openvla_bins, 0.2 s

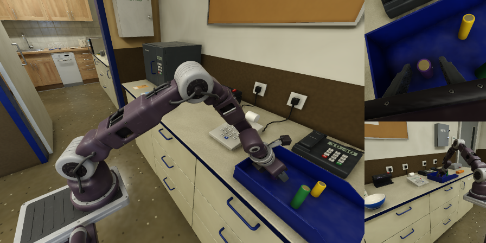R 357 188 591, 63 51 59, 34 49 -80, 60. Camera 509, 0 -85 -53

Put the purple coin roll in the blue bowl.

128 128 128 128 128 128 46
